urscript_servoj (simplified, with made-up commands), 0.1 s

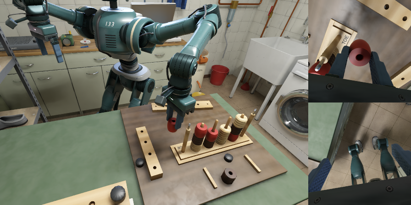R joints 115 10 -89 85 -66 97 -103, 416 21 268, 0 0 -100, 0 -100 0, 110. L joints 14 115 -29 95 -66 75 -28, 327 568 149, 1 0 -100, -36 -93 0, 37. Torso joints 378. Base. Camera 706 734 544, -66 -44 -61, -58 81 4
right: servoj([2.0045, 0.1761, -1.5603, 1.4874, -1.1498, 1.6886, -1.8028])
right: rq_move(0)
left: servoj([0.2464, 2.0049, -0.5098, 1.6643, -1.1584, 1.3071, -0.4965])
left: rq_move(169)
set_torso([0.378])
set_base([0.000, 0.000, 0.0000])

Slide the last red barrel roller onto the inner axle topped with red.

left: servoj([0.3725, 2.0942, -0.6208, 1.6374, -1.0874, 1.3626, -0.6116])
left: rq_move(192)
set_base([0.000, 0.000, 0.0004])
